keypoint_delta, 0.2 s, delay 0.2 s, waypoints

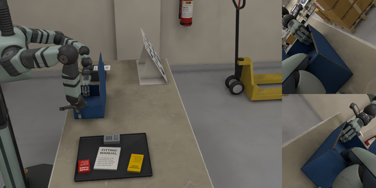R -349 942 1405, -1 99 13, -5 -13 99, 43, tips 12 12 104, 18 67 105, 3 68 105, -11 68 102. L -363 955 1656, 0 99 -11, -7 11 99, 38, tips 13 -14 104, 18 -65 105, 4 -65 105, -11 -66 103. Base. Camera 975, -1 50 86, 100 1 0

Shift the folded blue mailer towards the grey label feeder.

R499499500504504467499495534t500482500i500518500m500518500r500518500 L500500500500501505501500496t500500500i500500500m500500500r500499500 B500500500
